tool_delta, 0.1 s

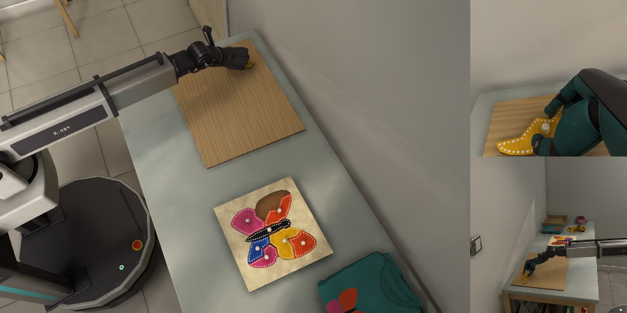R -20 994 928, 5 77 64, 100 -1 -6, 15, tips 15 24 122, 15 71 123, 7 37 86, -8 31 78, -18 32 70. Camera 1037, -3 89 45, 100 3 0

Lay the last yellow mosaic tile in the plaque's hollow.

R499500501500500500499t500502500i500497500m500500500r500500499l500501500
